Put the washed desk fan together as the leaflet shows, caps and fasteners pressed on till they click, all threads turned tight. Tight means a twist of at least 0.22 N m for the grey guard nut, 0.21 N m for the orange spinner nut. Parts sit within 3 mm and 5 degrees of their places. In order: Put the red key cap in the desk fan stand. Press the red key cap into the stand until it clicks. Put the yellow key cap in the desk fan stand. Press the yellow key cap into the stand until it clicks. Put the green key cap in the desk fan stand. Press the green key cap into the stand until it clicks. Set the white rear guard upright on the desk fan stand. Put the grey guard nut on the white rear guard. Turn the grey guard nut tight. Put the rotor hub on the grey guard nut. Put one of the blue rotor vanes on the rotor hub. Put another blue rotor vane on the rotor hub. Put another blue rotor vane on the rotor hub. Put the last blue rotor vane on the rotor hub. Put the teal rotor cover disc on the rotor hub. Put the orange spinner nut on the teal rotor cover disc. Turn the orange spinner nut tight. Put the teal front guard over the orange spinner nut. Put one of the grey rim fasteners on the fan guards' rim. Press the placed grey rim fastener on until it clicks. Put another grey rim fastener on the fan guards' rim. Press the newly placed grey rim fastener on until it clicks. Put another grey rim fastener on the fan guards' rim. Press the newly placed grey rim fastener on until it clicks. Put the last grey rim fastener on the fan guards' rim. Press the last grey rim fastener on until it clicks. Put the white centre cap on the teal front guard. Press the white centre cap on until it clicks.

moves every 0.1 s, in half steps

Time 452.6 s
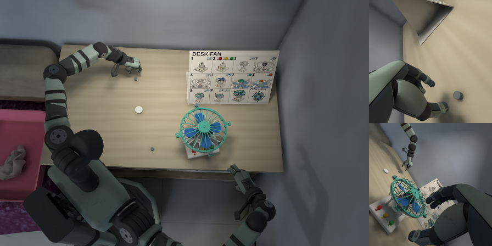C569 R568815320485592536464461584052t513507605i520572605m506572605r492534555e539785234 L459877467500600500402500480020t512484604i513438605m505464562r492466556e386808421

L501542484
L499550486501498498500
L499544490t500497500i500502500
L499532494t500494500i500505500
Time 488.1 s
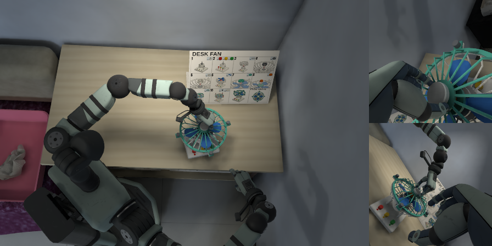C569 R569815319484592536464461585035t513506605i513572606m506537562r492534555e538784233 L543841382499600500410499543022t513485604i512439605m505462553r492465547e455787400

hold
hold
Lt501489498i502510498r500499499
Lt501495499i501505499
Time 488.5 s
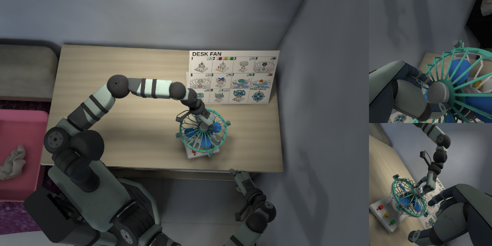C569 R569815319484592536464461585035t513506605i513572606m506537562r492534555e538784233 L543841382499600500410499543022t513485604i512439605m505462553r492464547e455787400

Lt500501500i499500500r500501500
Li499500500r500501501
Li500499500
Lt500501500
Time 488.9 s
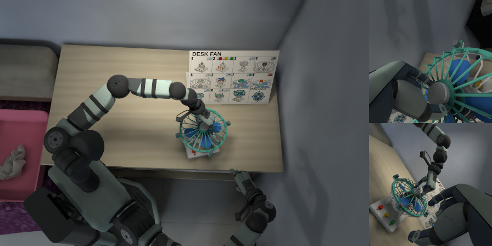C569 R569815319484592536464461585035t513506605i513572606m506537562r492534555e538784233 L543841382499600500410499543025t513487604i512437605m505462553r492465547e455787400

Lt500502500i500498500
Lt500503500i500497500
Lt500502500i500498500
Lt499500500i500498500m500501504r500501503
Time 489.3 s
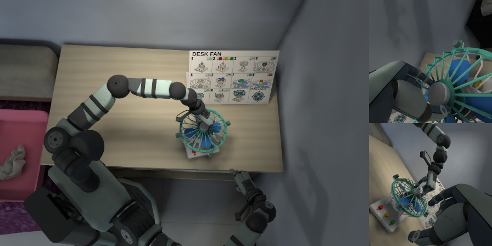C569 R569815319484592536464461585035t513506605i513572606m506537562r492534555e538784233 L543841382499600500410499543028t513489604i512435605m505462553r492465548e455787400

Lt500499500m500500505r500501505
L497490498m500500505r500501505
L497480498m500500505r500501504
L496476500m500501504r500500503
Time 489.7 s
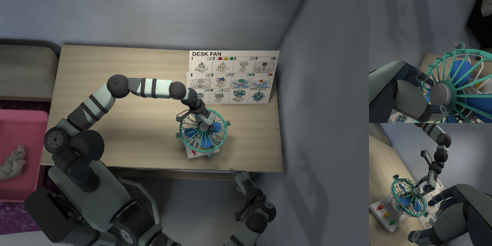C569 R569815319484592536464461585035t513506605i513572606m506537562r492534555e538784233 L543840382500600500410499543028t513489604i512434605m505463558r492466553e455786399

L494478501m500501504
L484486507e494502506
L471494513m500500501r500500501
L466502517
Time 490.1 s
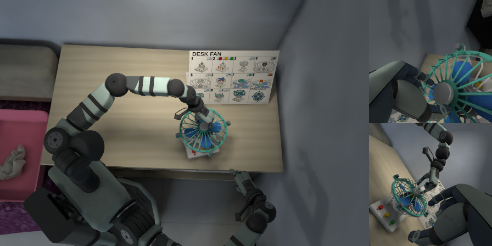C569 R569815319484592536464461585035t513506605i513572606m506537562r492534555e538784233 L540837383500600501410499543027t513488604i512434605m505464562r492466555e452786401

L470502514
L479502508
hold
hold
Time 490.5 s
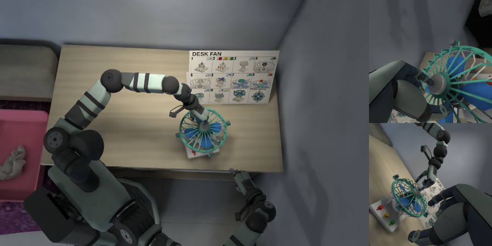C569 R569815319484592536464461585035t513506605i513572606m506537562r492534555e538784234 L536837386500600500410499543027t513488604i512434605m505464562r492466555e449786405

hold
L497502501
L497508501
L496512500
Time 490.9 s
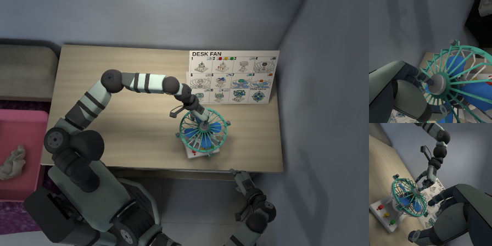C569 R569815319484592536464461585035t513506605i513572606m506537562r492534555e538784233 L537838385500600500410499543027t513488604i512434605m505464562r492466555e449787405

L496514500i501499500
L494518501
L494522501
hold
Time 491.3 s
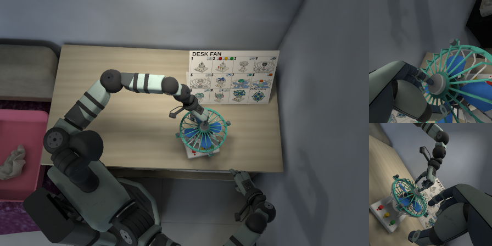C569 R568815319484592536464461585035t513506605i513572606m506537562r492534555e538784234 L537839385501600500410501543027t513488604i512434605m505464562r492466555e448787405

hold
L496500500t500502500i501497501
L491480504500500504500t500505500i501493501
L475466513500500500500i501493501
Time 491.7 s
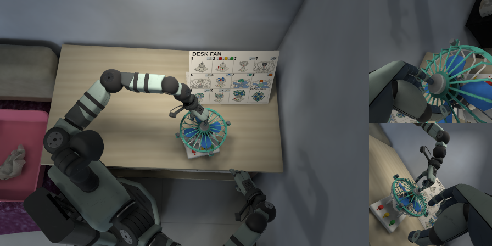C569 R569815319484592536464461585035t513506605i513572606m506537562r492534555e538784234 L537838386500600500410500543029t513489604i513432605m505464562r492466555e448786405

L451458526498500496500i500497500
L423462542497500493500e426502548
L404466556496500491500e405510554
L397470564495500490500i499501500e391512550
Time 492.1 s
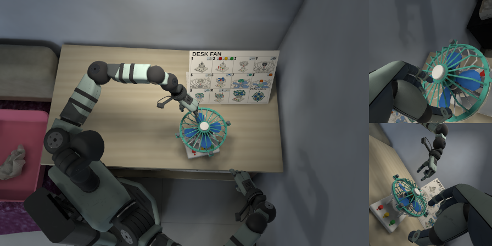C569 R569815319484592536464461585035t513506605i513572606m506537562r492534555e538784233 L526831392504600499410504543035t513493604i513427606m505464562r492466555e433786414

L397472564493500489500e388516541
L397474561492500486500e385518530
L397476561492500486500e384520520
L396476563492498486500e389520509
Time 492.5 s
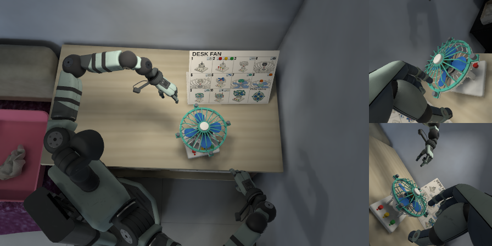C569 R569815319484592536464461585035t513506605i513572606m506537562r492534555e538784234 L502824407515599493411517542035t513494604i512428606m505464562r492466555e407789421

L395478564492498486500e395520499
L395480564492500486500e399520492
L396480563494500487500e411516485
L396480563494500487500e420514481
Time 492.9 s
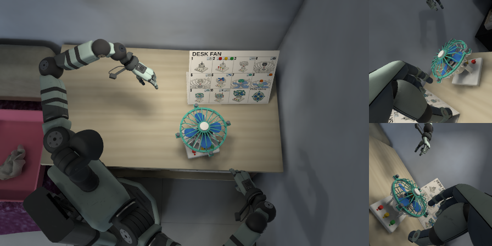C569 R568815319484592536464461585035t513506605i513572606m506537562r492534555e538784234 L480820420526596489413528540035t513494604i512428606m505464562r492466555e385794420

L397482561493500489500e432514481
L399482560495500490500
L405482554496500491500
L423486544497500493500
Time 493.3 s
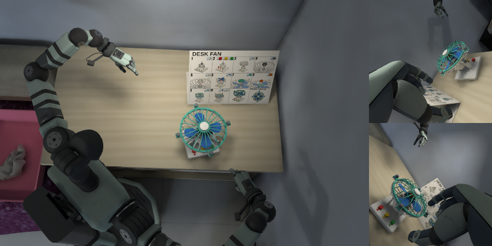C569 R568815319484592536464461585035t513506605i513572606m506537562r492534555e538784234 L459816433534593485415537538035t513494604i512428606m505464562r492466555e372795415

L445490532498500496500
L472494515498500499500
hold
hold
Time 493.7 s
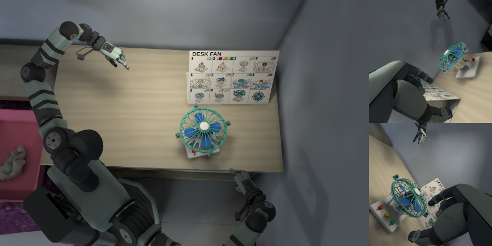C569 R568815319484592536464461585035t513506605i513572606m506537562r492534555e538784234 L452815438536592484416539538035t513494604i512428606m505464562r492466555e370795414

hold
hold
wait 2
L501500498
hold
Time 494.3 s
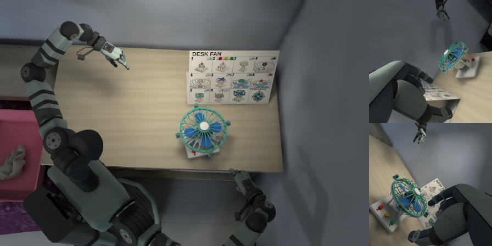C569 R568815319484592536464461585035t513506605i513572606m506537562r492534555e538784234 L452815437535592484416539538035t513494604i512428606m505464562r492466555e371795414

hold
L498500499
hold
hold
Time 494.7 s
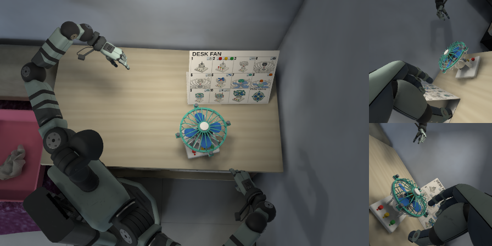C569 R568815319484592536464461585035t513506605i513572606m506537562r492534555e538784234 L452815438535592484416539538035t513494604i512428606m505464562r492466555e371795414

hold
hold
hold
hold
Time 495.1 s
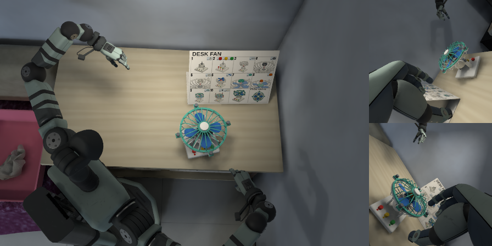C569 R568815319484592536464461585035t513506605i513572606m506537562r492534555e538784234 L452815438535592484416539538035t513494604i512428606m505464562r492466555e371795414

done
